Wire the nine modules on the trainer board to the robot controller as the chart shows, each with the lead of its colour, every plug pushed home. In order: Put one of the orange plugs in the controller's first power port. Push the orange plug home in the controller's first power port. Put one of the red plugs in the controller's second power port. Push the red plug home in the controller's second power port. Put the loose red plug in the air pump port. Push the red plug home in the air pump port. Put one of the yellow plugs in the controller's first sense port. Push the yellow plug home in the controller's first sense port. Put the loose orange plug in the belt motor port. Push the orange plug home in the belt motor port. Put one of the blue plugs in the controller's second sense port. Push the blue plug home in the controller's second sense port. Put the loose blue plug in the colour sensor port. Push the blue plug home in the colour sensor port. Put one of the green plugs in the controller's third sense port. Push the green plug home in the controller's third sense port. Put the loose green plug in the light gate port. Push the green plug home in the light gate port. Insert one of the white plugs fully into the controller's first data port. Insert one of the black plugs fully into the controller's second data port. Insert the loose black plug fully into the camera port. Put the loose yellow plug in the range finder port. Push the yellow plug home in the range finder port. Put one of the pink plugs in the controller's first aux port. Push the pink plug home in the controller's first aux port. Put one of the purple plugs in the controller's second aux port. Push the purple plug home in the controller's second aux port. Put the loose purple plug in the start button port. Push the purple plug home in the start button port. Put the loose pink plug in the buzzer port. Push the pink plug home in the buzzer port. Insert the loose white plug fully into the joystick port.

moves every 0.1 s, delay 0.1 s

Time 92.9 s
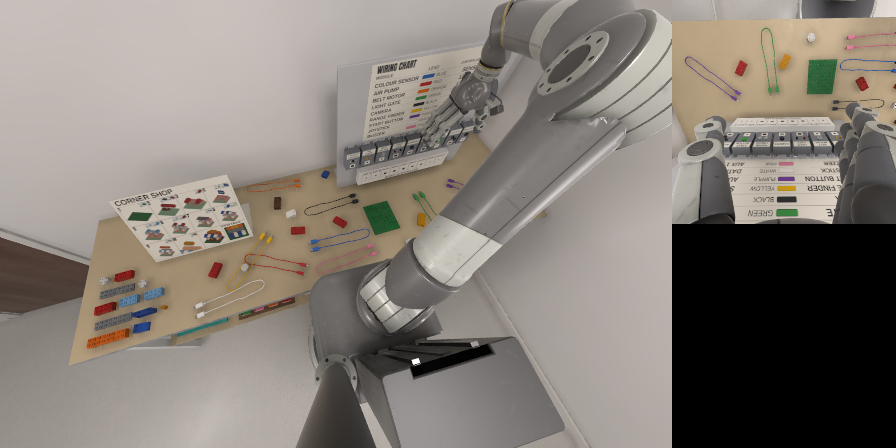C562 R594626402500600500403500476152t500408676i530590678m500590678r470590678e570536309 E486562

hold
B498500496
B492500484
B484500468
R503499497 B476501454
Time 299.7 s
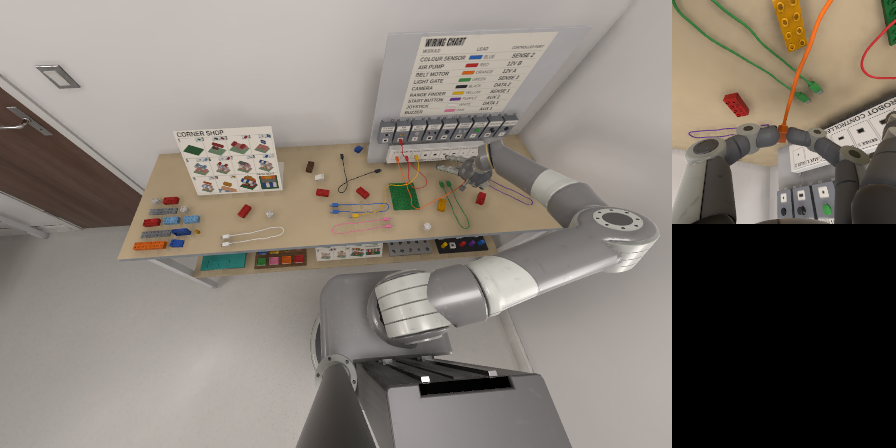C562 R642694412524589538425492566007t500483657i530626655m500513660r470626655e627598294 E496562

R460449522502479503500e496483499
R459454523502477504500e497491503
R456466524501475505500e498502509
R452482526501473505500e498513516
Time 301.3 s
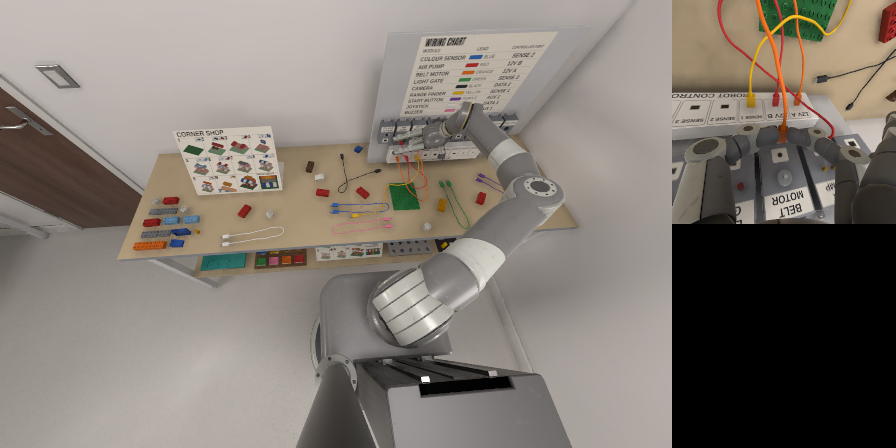C562 R592687449471587539405477480007t500483657i530626655m500513660r470627655e614612325 E496562

hold
hold
hold
R500496504
R501492508
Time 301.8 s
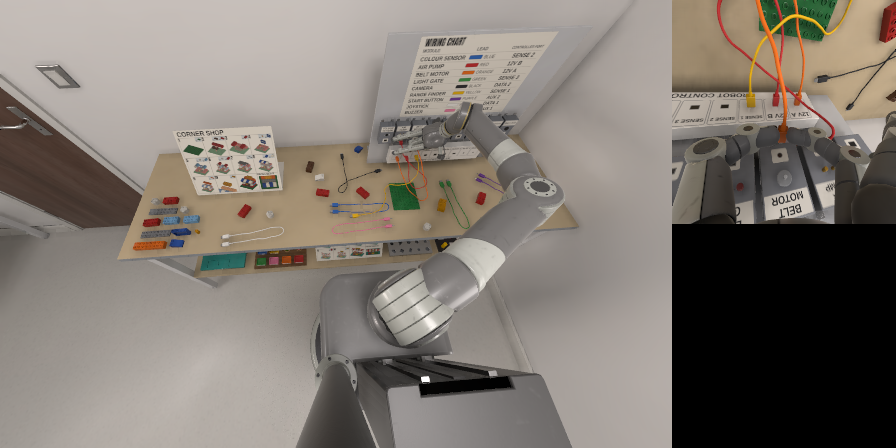C562 R592687449471587539405477480007t500483657i530626655m500513660r470627655e614612325 E496562

R500492509
R500494507e495501507
R500497505e496503507
R500499503
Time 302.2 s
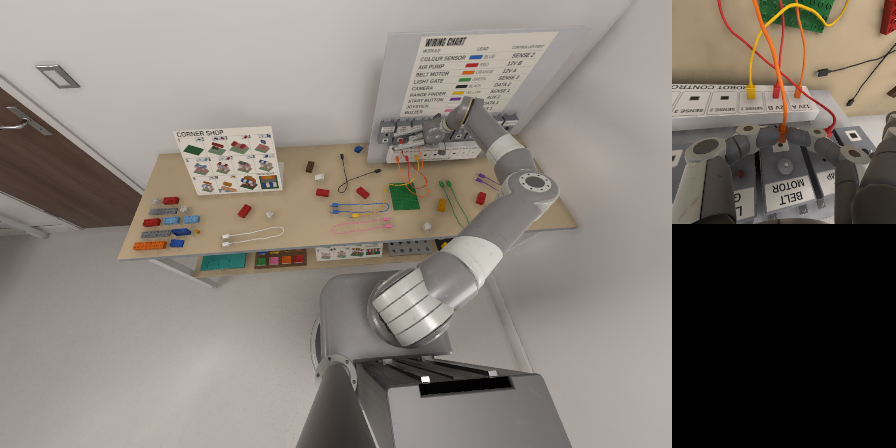C562 R592684453471587539405477480007t500483657i530626655m500513660r470627655e611612328 E496562

hold
hold
hold
hold
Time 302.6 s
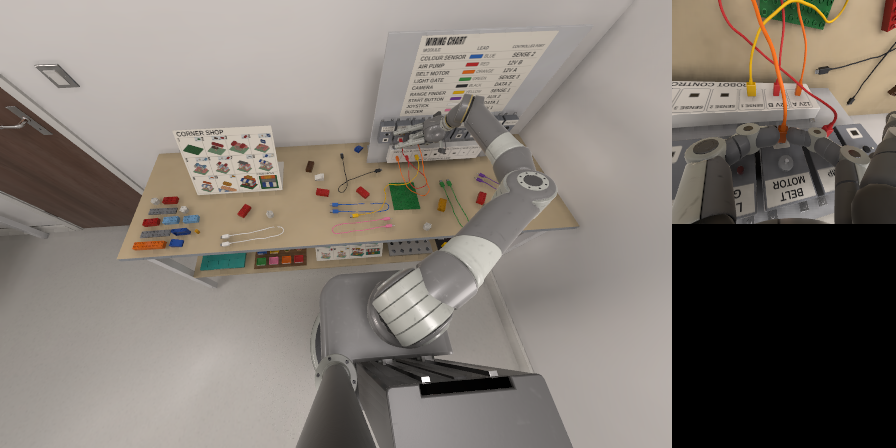C562 R592683454471587539405477480007t500483657i530626655m500513660r470627655e611611329 E496562

R500501501499500501500
R499501501
R499501502
R500500502
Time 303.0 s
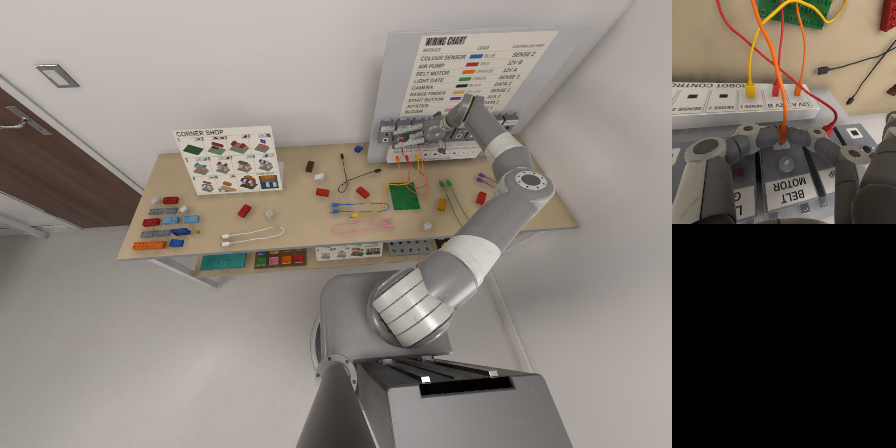C562 R591684454470587538405476481007t500483657i530626655m500513660r470627655e610612329 E496562

R500499502
R499500502
hold
R500500502
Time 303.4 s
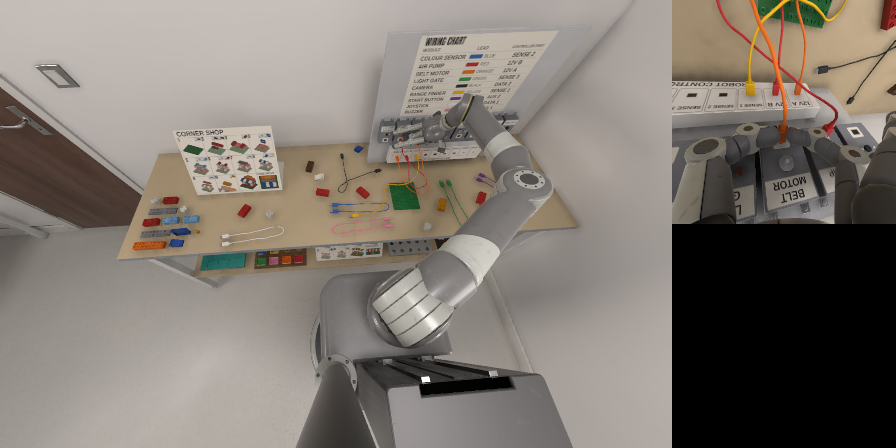C562 R591684455470587538405476481007t500483657i530626655m500513660r470627655e609612330 E496562

R499501505
R498502507
hold
R498501504
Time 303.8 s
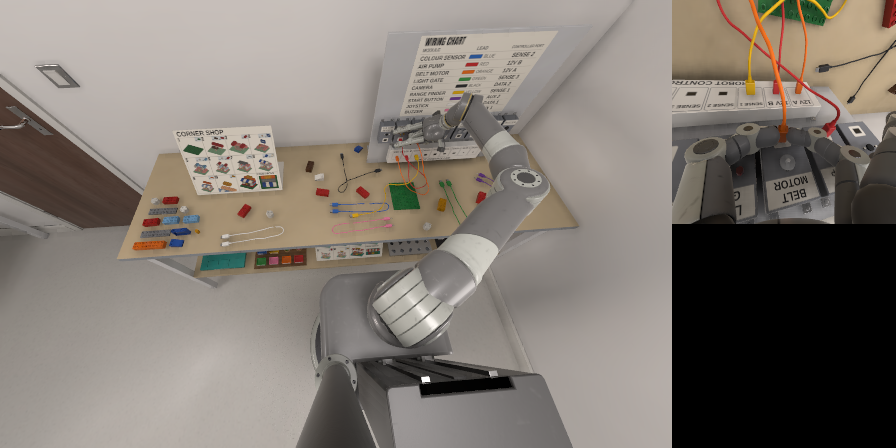C562 R591684456470587538405476481007t500483657i530626655m500513659r470627655e608612332 E496562

hold
hold
hold
hold
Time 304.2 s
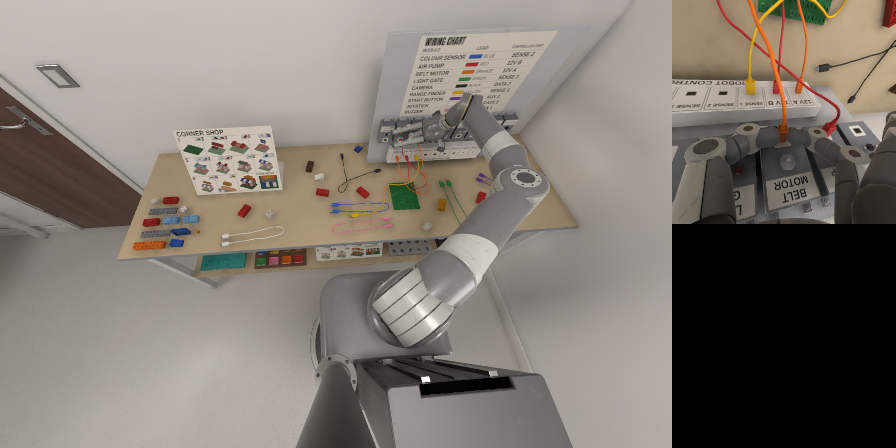C562 R591684456470587538405476481007t500483657i530626655m500513659r470627655e608612332 E496562

R499501503t500504498m500493497
R499500502t500501500m500498500
R499500501t500499500m500501500
R499501500501500500500t500497500m500502500
R500501498505501499500t500496500m500503500
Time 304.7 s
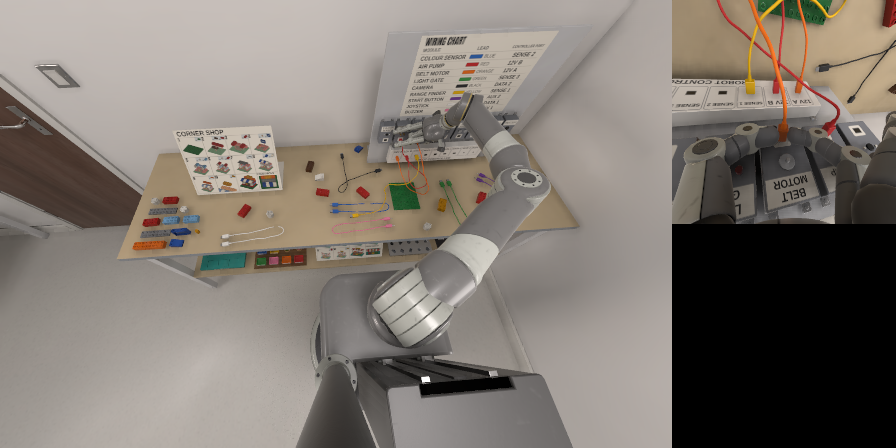C562 R591684456470587539405476481010t500481657i530626655m500514660r470627655e609612331 E496562

R501501495510503498500t500496500m500503500
R501501492516504497500t500498500m500504500
R500502490520505497500i500499501r500499501e531512454
R499503489522505497500
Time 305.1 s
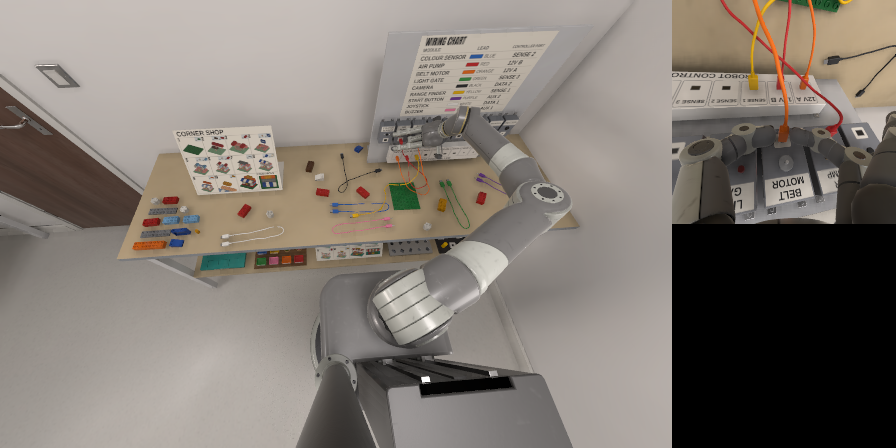C562 R592685454476580555403484482017t500478657i530626655m500518660r470626655e616613321 E496562

R498505490521504497500t500500501m500501500
R496505491517502497500i500499501m500501500r500499501e513517471
R496503495510501499500e507515483
hold
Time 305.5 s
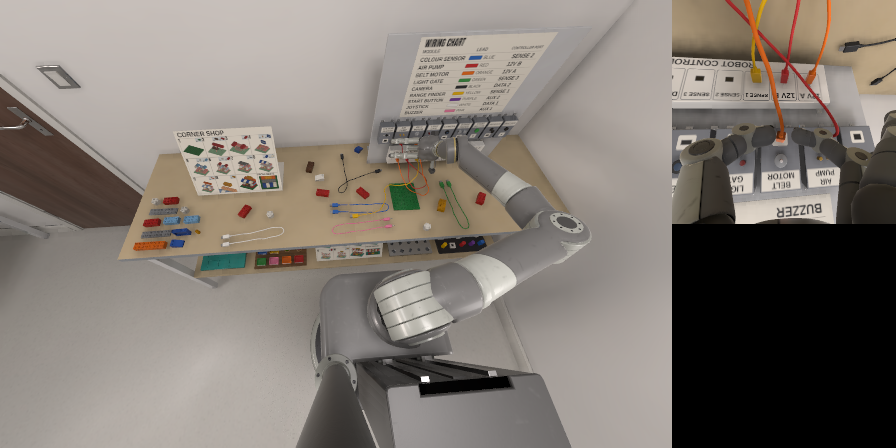C562 R591687450482563576402492483018t500478658i530625656m500519660r470625656e625620305 E496562

hold
hold
Rt500505500m500495500
hold
Rt500505500m500495500
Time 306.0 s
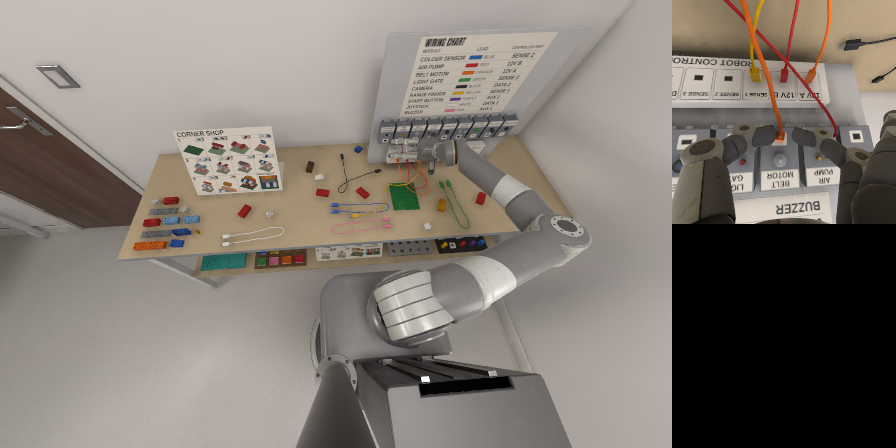C562 R591687450483562577402492484017t500479658i530625657m500519660r470625657e626621304 E496562

Rt500503499i500498502m500496498r500499501
Rt500499500i500499500m500499500r500499500
Rt500501499i500499501m500496499
Rt500499500i500501499m500501501r500501499
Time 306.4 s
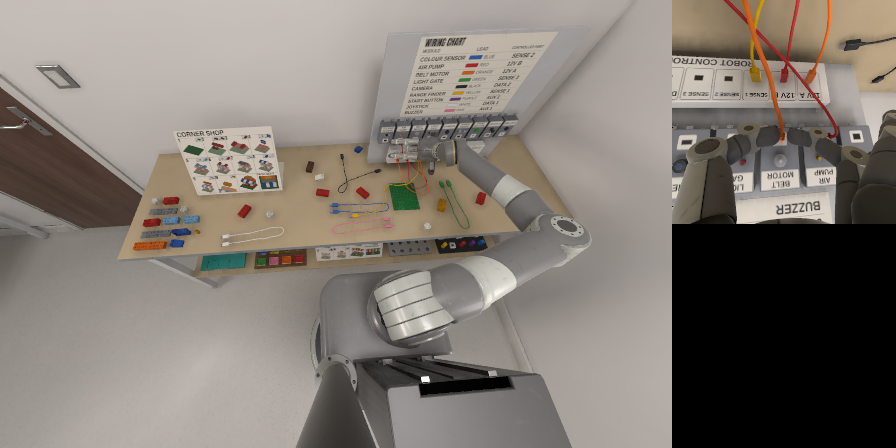C562 R591687450482562577402492484007t500483658i530623658m500514659r470624658e626621304 E496562

R499500503t500501500m500501501r500505496
R499500505r500505496
R500500506
R500499507
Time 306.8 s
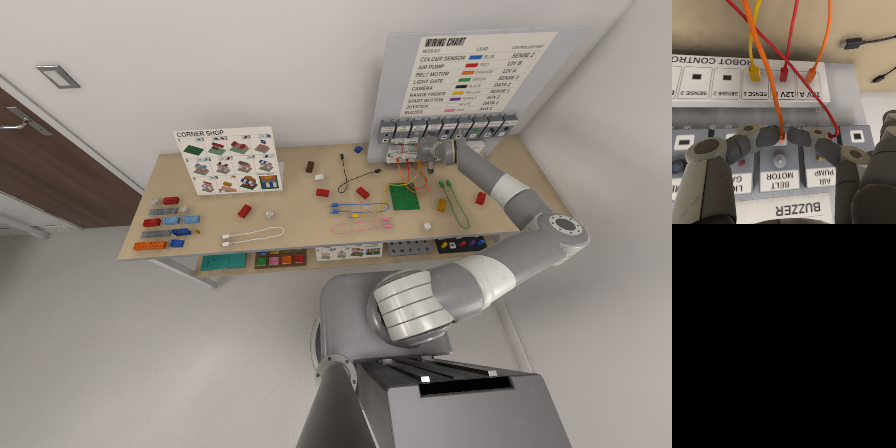C562 R591687451482562576402492484007t500483657i530624657m500514660r470624657e625621305 E496562

R499499509t500500501
R497499511t500499502
R496499512t500498504
R495499513t500495505
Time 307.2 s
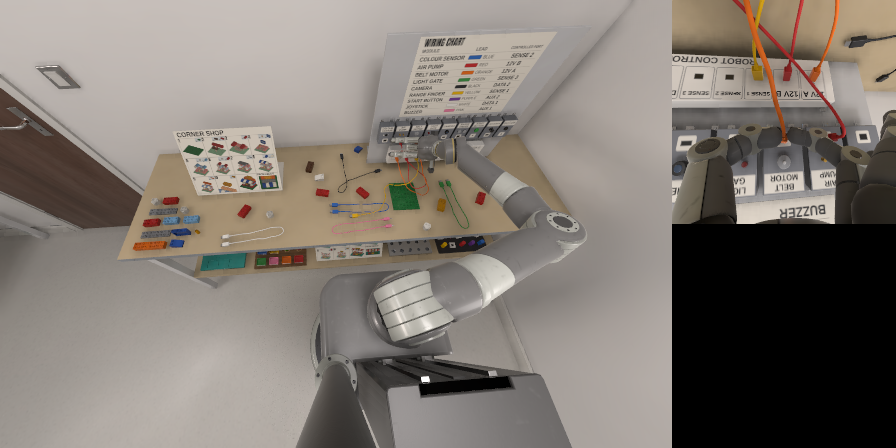C562 R592687453483562576402492484005t500486654i530624657m500514660r470623658e624621307 E496562

Rt500497504
R496500508
R496500504t500495506
R496499500t500494507m500498499
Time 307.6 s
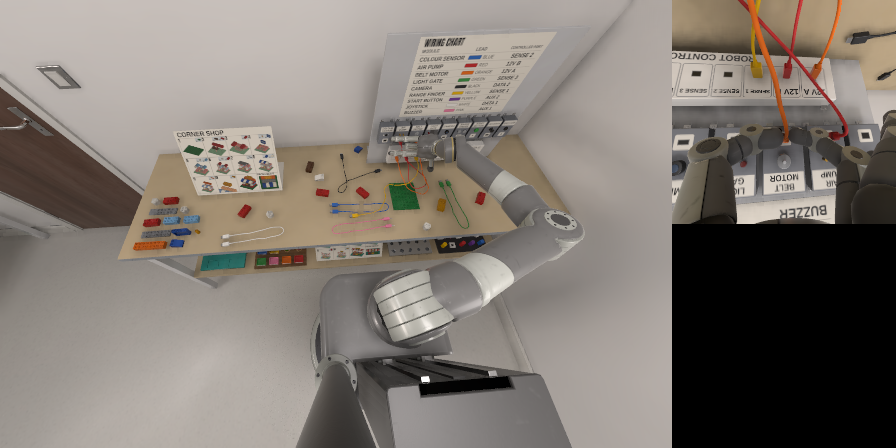C562 R591687455483562577402492484005t500487653i530624657m500515661r470623658e624621308 E496562

R497500500t500494507m500499499
Rt500495507
Rt500495506
Rt500495506
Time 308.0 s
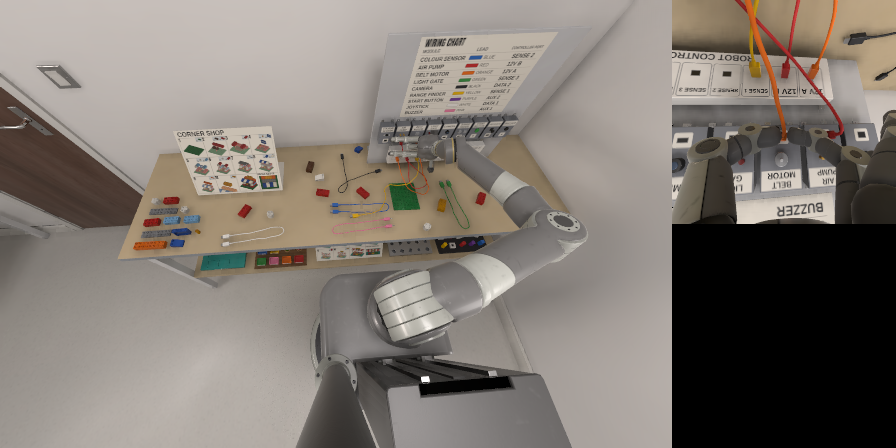C562 R591686453483562577402492484006t500485657i530624657m500514660r470623658e624620307 E496562

R498501504t500487505m500507500
R498500502t500481505m500510500
R499497499t500480505
R501492492t500482504e504498491
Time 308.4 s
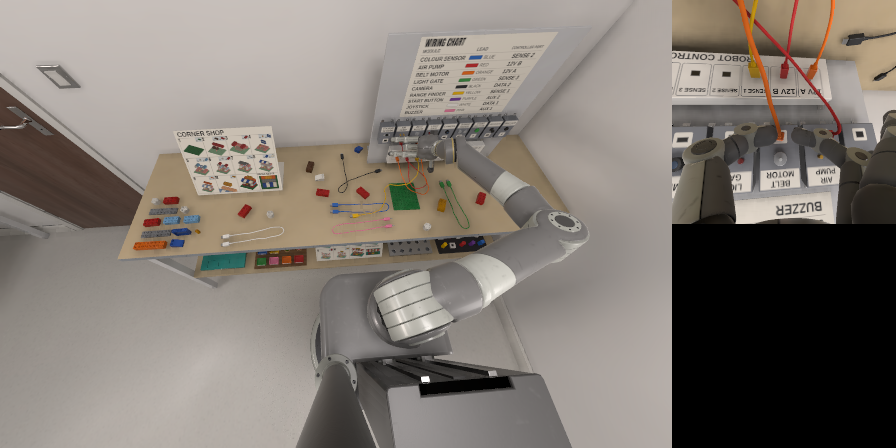C562 R591686453483562577402492484022t500475660i530624657m500521660r470623658e625620306 E496562

R501486482t500499498
R502478472t500506496
R502474467t500508497
R502474467e510483466
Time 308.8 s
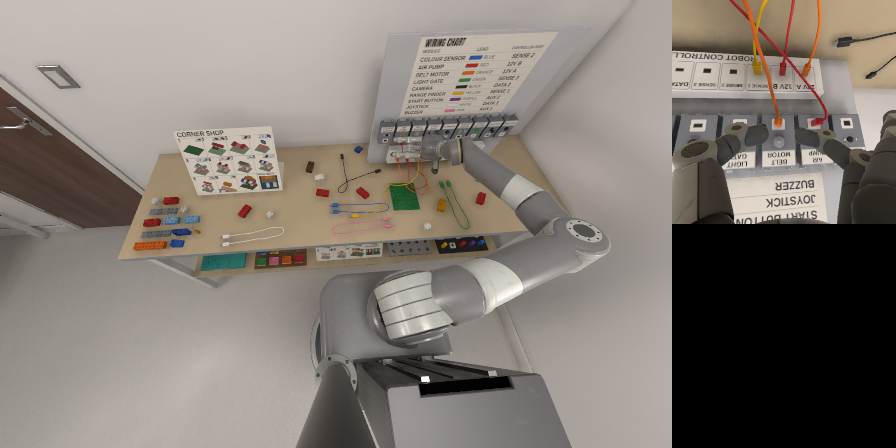C562 R592678443483562577402493484030t500470659i530624657m500524660r470623658e628616299 E496562

R502477471
R502484479
R501490488
R500495495
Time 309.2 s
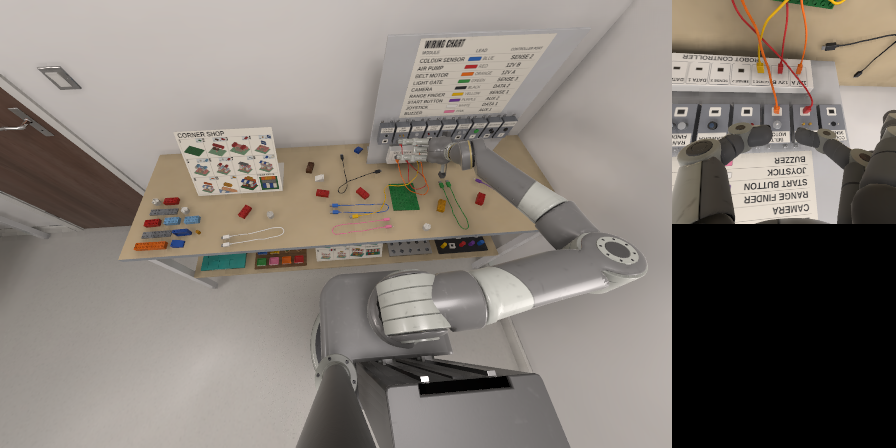C562 R593670432483562577402493484027t500474658i530624657m500524660r470623658e631610287 E496562

hold
hold
hold
B501500494
B505500482
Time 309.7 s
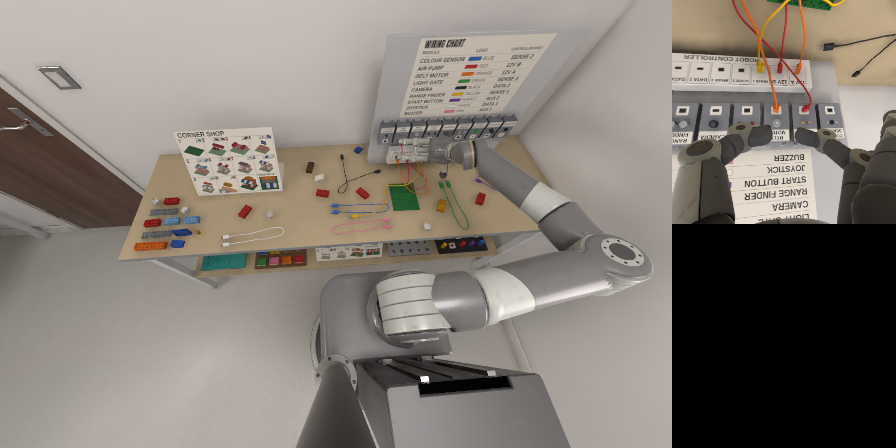C562 R593670432482562577402492484027t500474658i530624657m500524660r470623658e631609285 E496562

B509500467
R502501500 B513499453
B516499442
R502500499 B517499435
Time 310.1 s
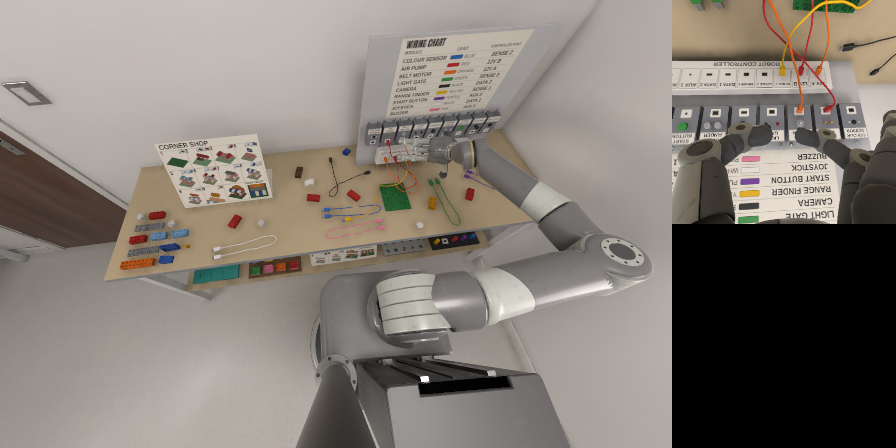C562 R593670431483562577402492484027t500474658i530624657m500524660r470623658e631609285 E496562

B518499431
B519499431
B518499436
B515499444
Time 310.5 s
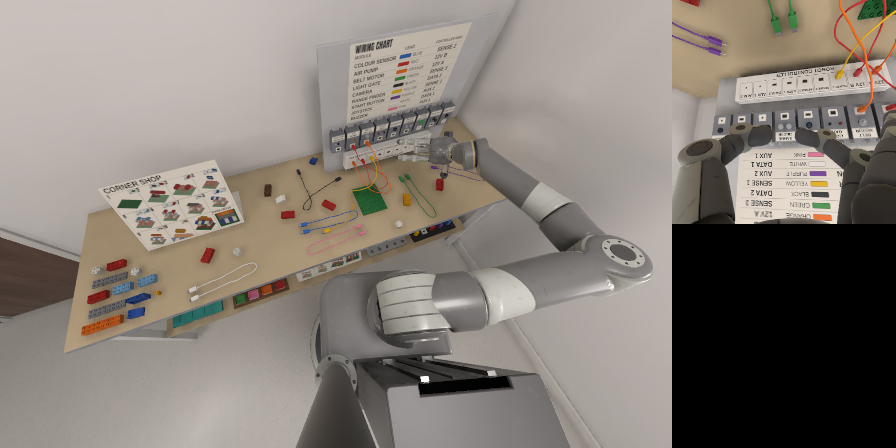C562 R593670431483562577402492484027t500474658i530624657m500524660r470623658e631609285 E496562

B511499456
R499499500 B508500470
B504500485
R497500501
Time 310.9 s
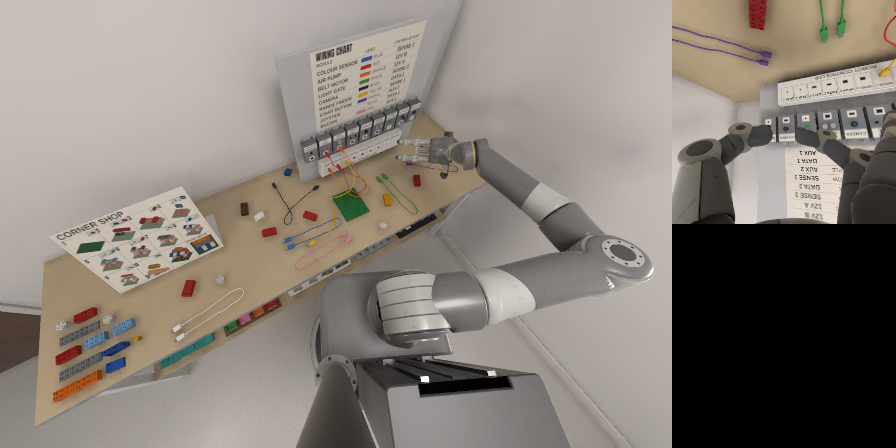C562 R593670431482562577402492484027t500474658i530624657m500524660r470623658e631609285 E496562

hold
hold
hold
R492500498499497500500
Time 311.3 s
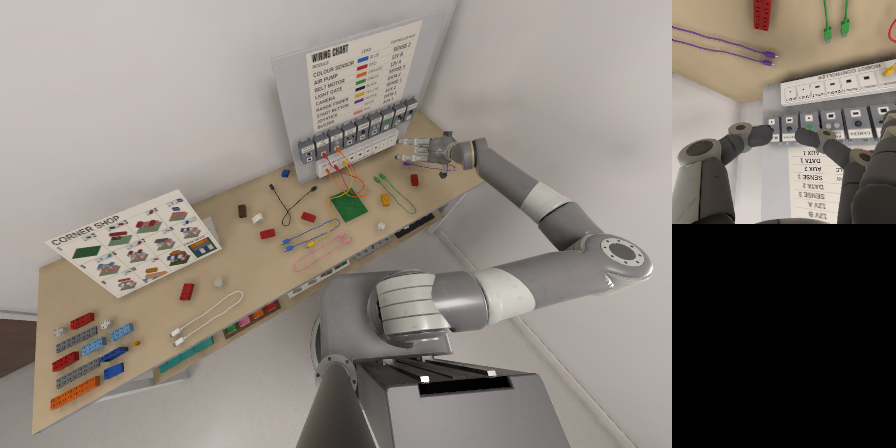C562 R592670432482562577402492484027t500474658i530624657m500524660r470623658e631609285 E496562

R482500495497493499500
R469501491494487498500e497491510
R456501487491482497500e496491514
R445501484489477496500e493490523
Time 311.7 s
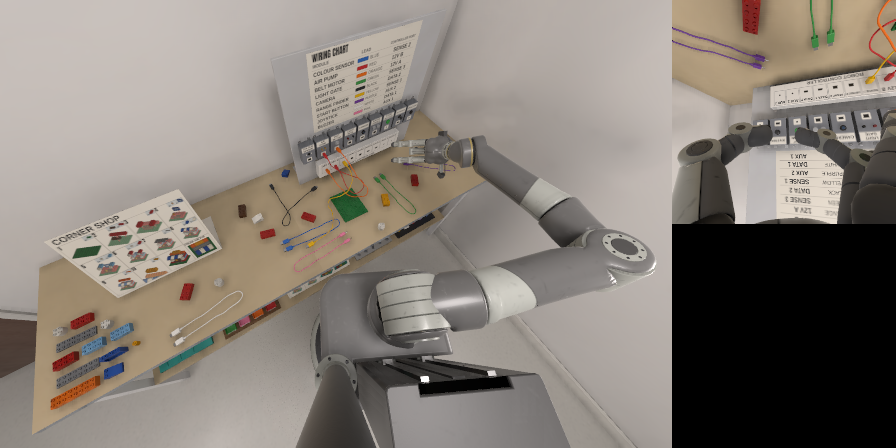C562 R585670429475566571404493473027t500474658i530624657m500524660r470623658e630606287 E496562

R436501482488473495500e490490531
R433501481488472493500e486487537
R433502480488472492500e481485543
R432502480489472491500e476484547
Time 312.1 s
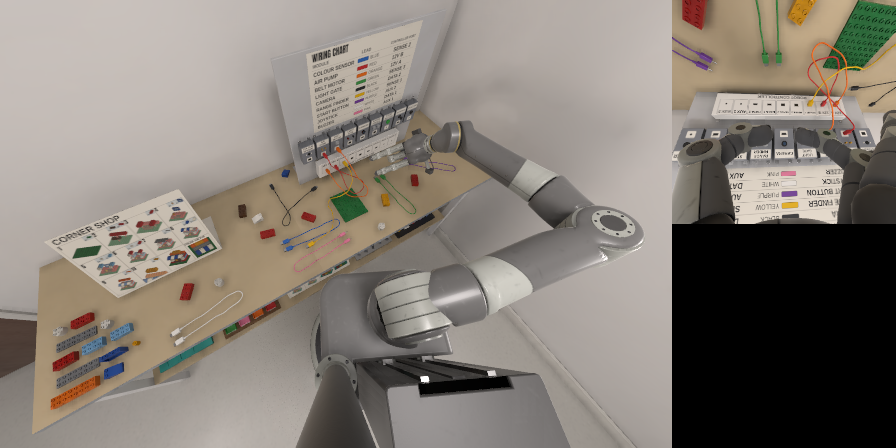C562 R558671421459578547420494441027t500474658i530624657m500524660r470623658e626601299 E496562

R432502480490472490500e471482549
R433502479492472490500e466482549
R435504478494473490500e463485547
R438508474496473492500e465492541
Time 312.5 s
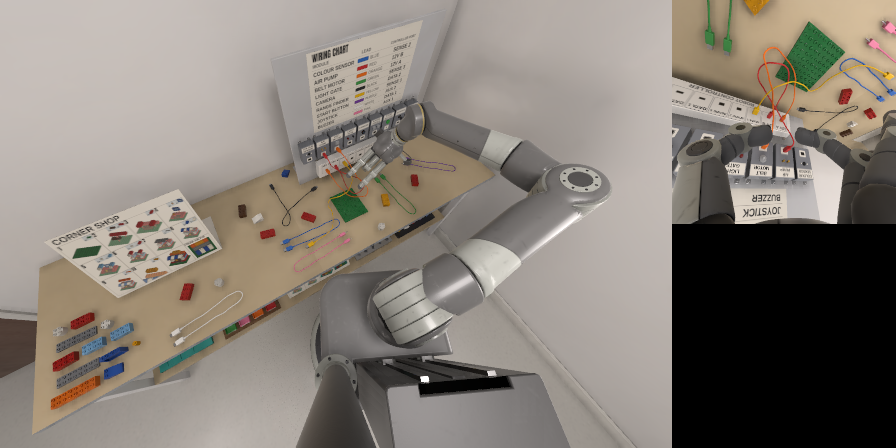C562 R529672411458589517450494413027t500474658i530624657m500524660r470623658e614593320 E496562

R441511470497473495500e468498535
R444516466499474498500e474505528
R447519463500475501500e478511524
R448521461500475502500e479515523
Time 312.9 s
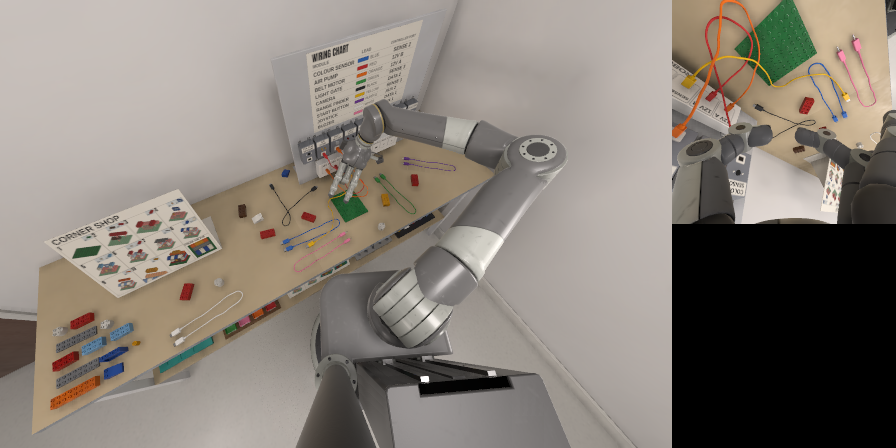C562 R502677397464593498489493401027t500474658i530624657m500524660r470623658e600592335 E496562

R449521460500475503500e474517525
R449522460499475503500e472519525
R448522460499475503500e466518526
R448522461499475503500e461519526
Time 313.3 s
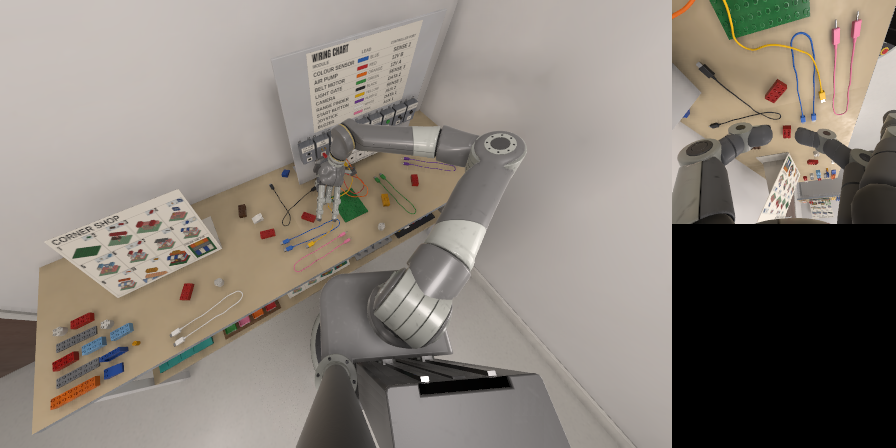C562 R480687379464592483528493404027t500474658i530624657m500524660r470623658e589599346 E496562

R449522462499476502500e456519525
R454524464499478502500e455521522
R460526468499482502500
R470527475499487502500
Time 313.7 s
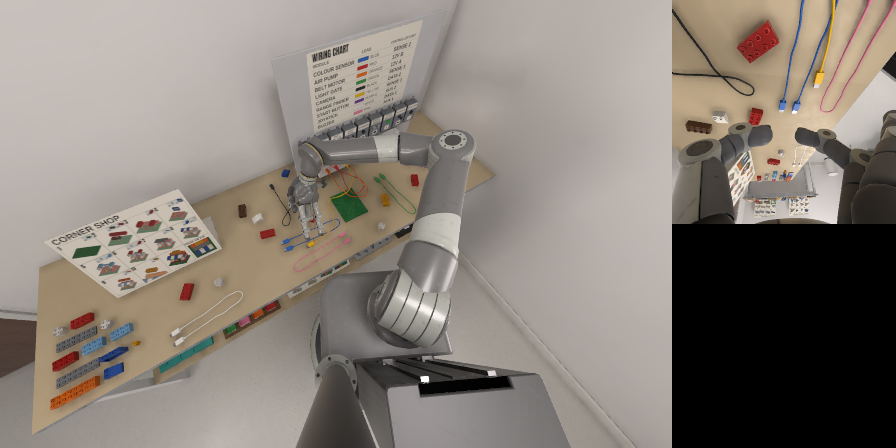C562 R458697362470590469561493421027t500474658i530624657m500524660r470623658e570607357 E496562

R479525483500492501500
R489519490
R495512495
R499506498
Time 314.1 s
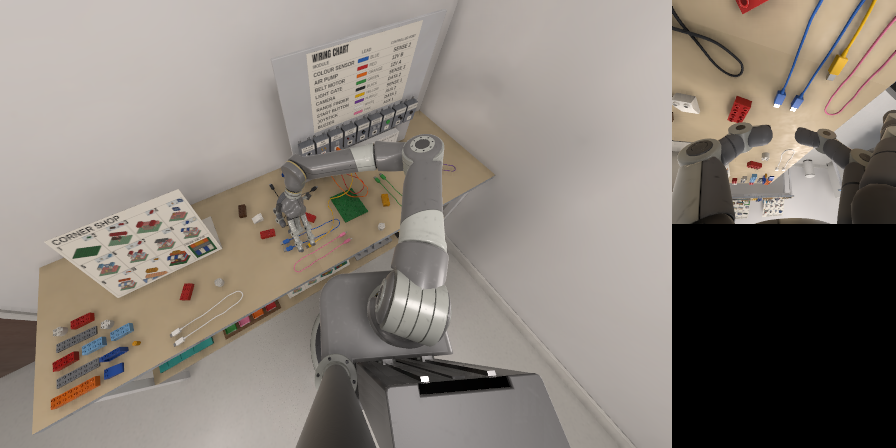C562 R448708354474590465571493430027t500474658i530624657m500524660r470623658e558614361 E496562

R500502500
hold
hold
hold
hold
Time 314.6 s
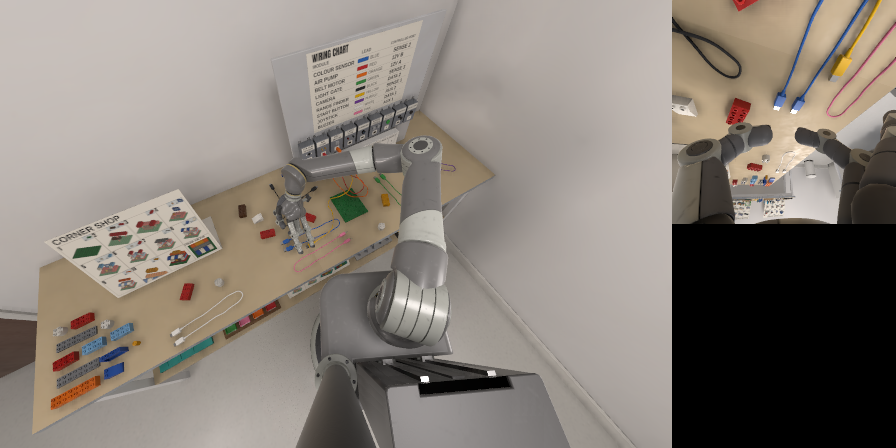C562 R447710353473590465571494430027t500474658i530624657m500524660r470623658e557615361 E496562

hold
R500499501
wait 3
R502505500
R503510501500501500500
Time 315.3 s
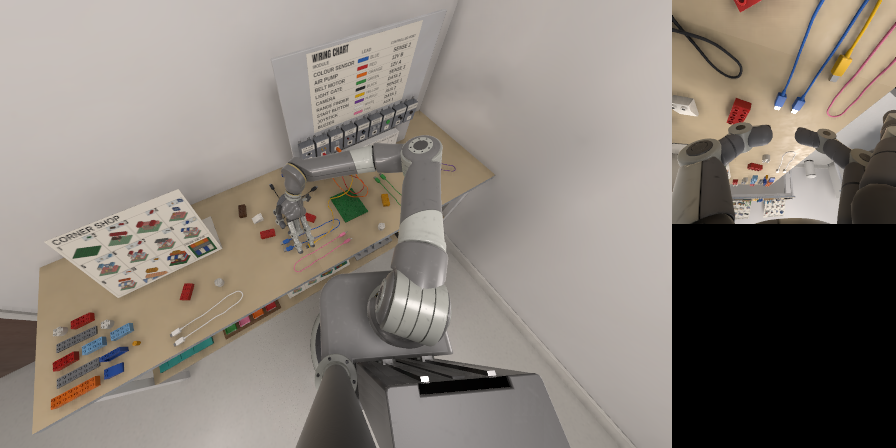C562 R447710354473590465571494430027t500474658i530624657m500524660r470623658e557615361 E496562

R504518503499502500500e503516499
R506525504499503500500
R507530503500504500500
R505531502501504500500
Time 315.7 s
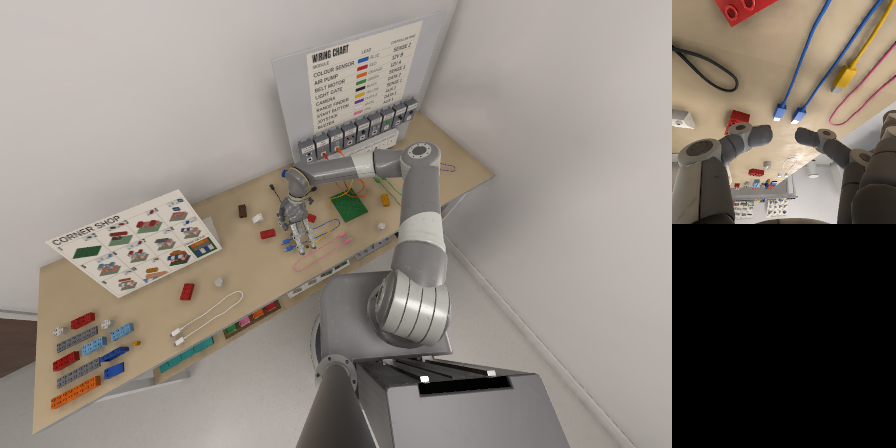C562 R449718354473589465569493428027t500474658i530624657m500524660r470623658e558621361 E496562

R502526499500503500500
R498518497e499514499
R495511495
R493505494
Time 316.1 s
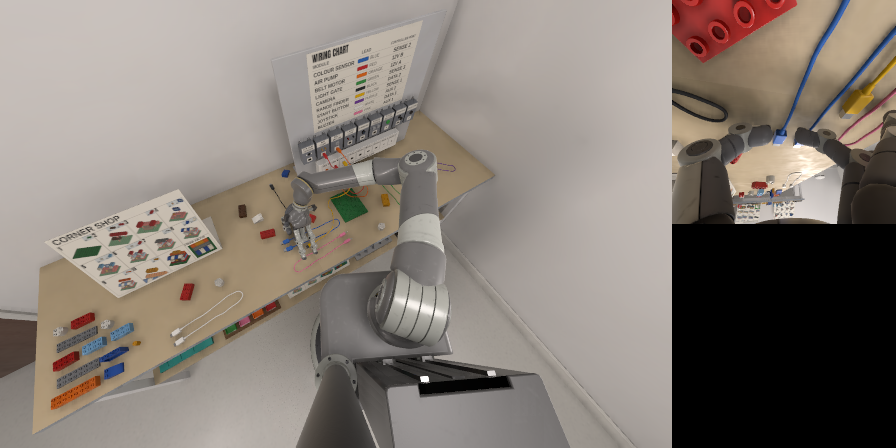C562 R450729354471589466566493425027t500474658i530624657m500524660r470623658e558627360 E496562

R492503493
R492502493
R494502494
R495502495
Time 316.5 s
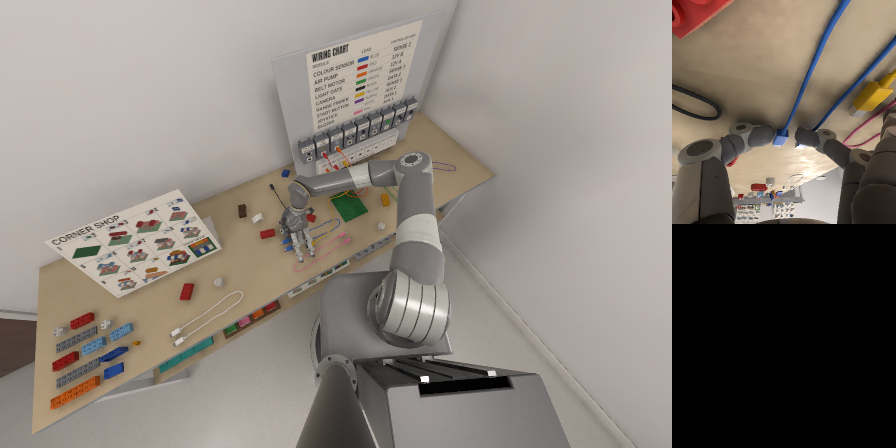C562 R446730352471590466566493425026t500474657i530624657m500524660r470623658e556628361 E496562

R497502496t500499501
R498502497
Rt500498501
hold
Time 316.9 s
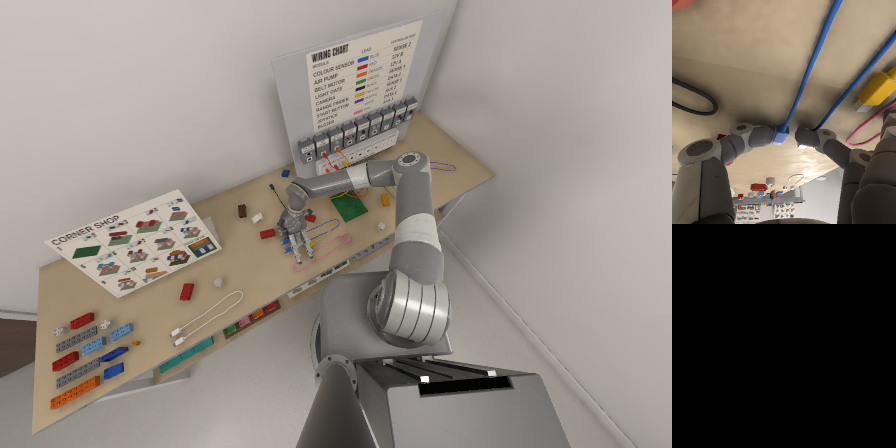C562 R445730351471590466566493425025t500475657i530624657m500524660r470623658e554628361 E496562

Rt500497502
hold
Rt500502502m500496501
Rt500504501m500495500
Rm500495500
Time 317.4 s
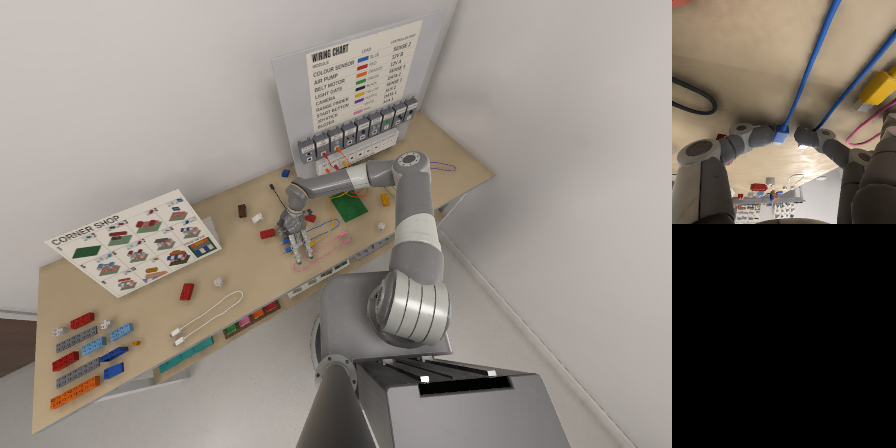C562 R445730351471590466566493425023t500476657i530624657m500522660r470623658e554628361 E496562

Rt500503501m500495500
Rt500503501m500495500
Rm500495500
Rt500501499i500499501m500495497r500501499
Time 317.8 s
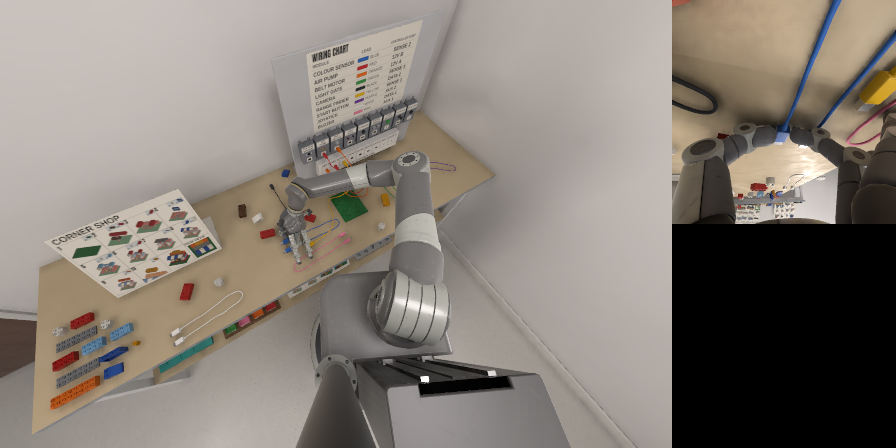C562 R445730351471590466566494425015t500479658i530624657m500517661r470623658e554628361 E496562

Rt500507495i500494505m500485491r500498502
Rt500514491i500493506m500477484r500494505
Rt500515491i500492506m500477485r500491507
R500502500t500517491i500492506m500476486r500491507
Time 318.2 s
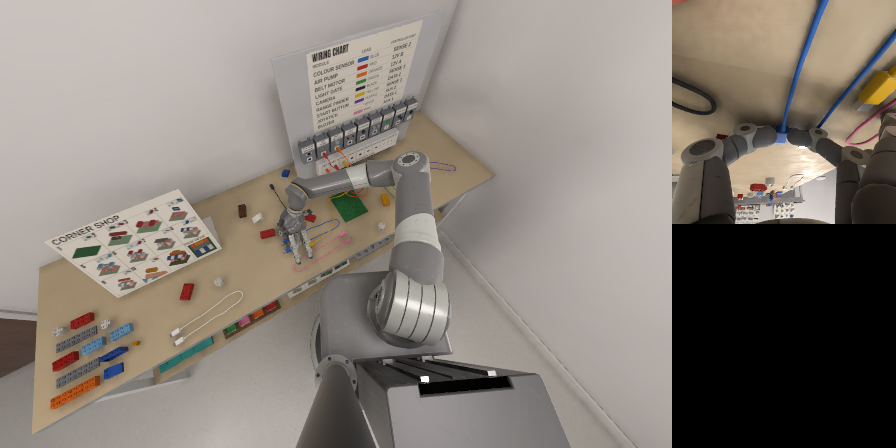C562 R445730350471590466566493425011t500479656i530622659m500514658r470618663e554628361 E496562

Rr500494504
Ri500492506r500498502
hold
hold
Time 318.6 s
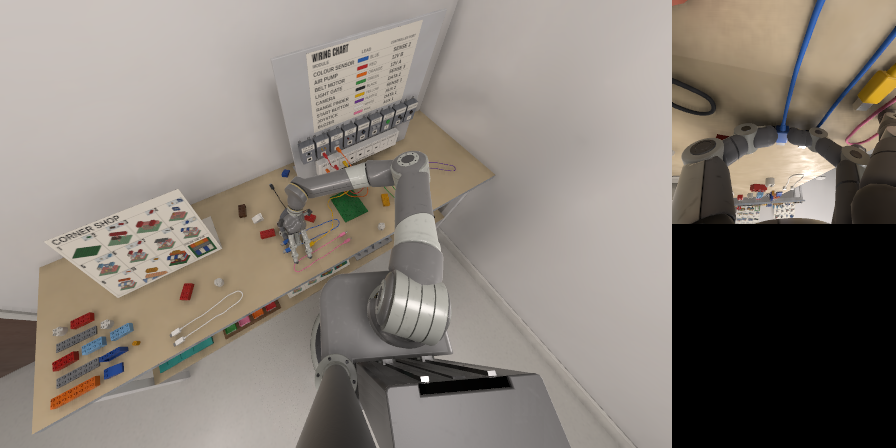C562 R445730350472590466566492425010t500480657i530620660m500514659r470608671e554628361 E496562

Ri500492506r500499501
Rr500496502
R500500500
R500497500
R499492500i500492506r500496502
R500488500t500517490i500492506m500473483r500495503
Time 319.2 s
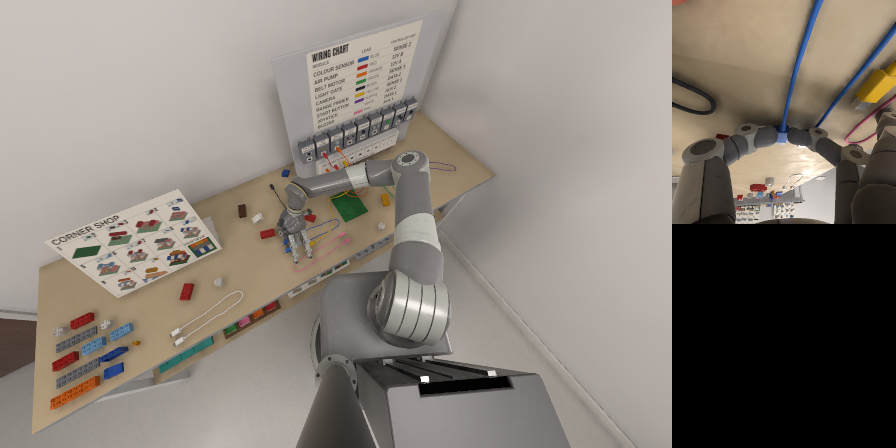C562 R445730350472590466566492425010t500480657i530618662m500514659r470604672e554628361 E496562

R500485500t500516492i500492505m500475485r500495503
R500483501t500513494i500492505m500480489r500495502e507494499
R500484500t500509496i500492505m500485493r500496502e506495499
R500486500t500508496i500492505m500487493e503493500
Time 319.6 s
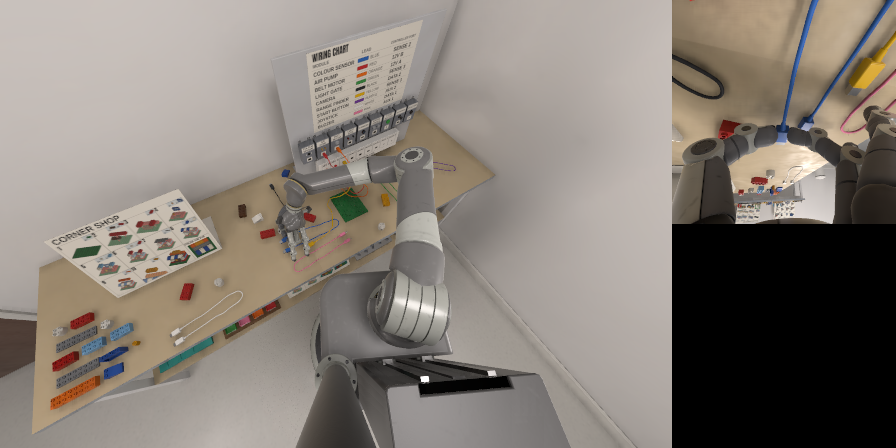C562 R445724350471590466566493425010t500480658i530607670m500514660r470598675e556625361 E496562

R500492500500500500500i500491504r500498501e502495500
Ri500493504r500499500e501498500
Ri500494503r500500499
Ri500497501r500500499
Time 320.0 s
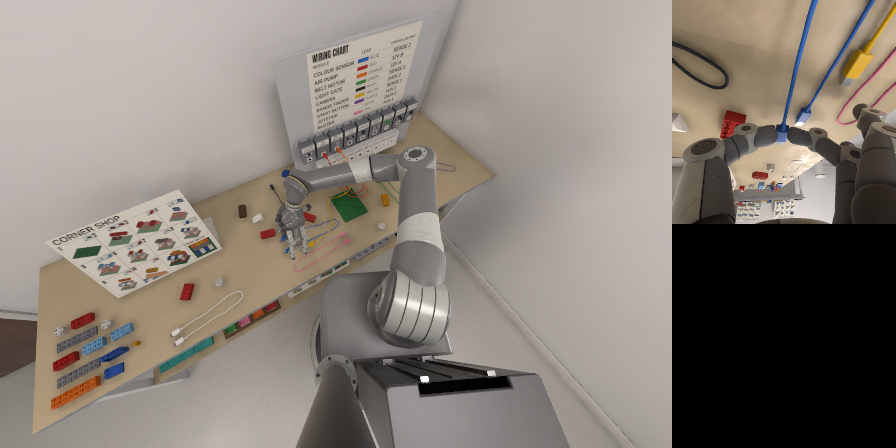C562 R445720350471590466566493425011t500480658i530597675m500514660r470595677e557623361 E496562

Ri500509495r500508496
Ri500516491r500516491
Ri500516491r500516491
Ri500516490r500516490
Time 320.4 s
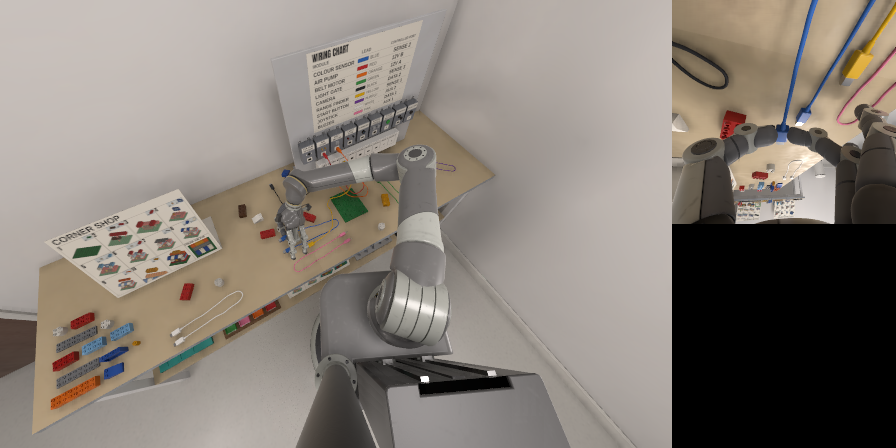C562 R445720350471589466566493425011t500480658i530603672m500514660r470603672e556623361 E496562

Ri500515489r500515489
Ri500513489r500513490
Rr500506494
Rr500504496
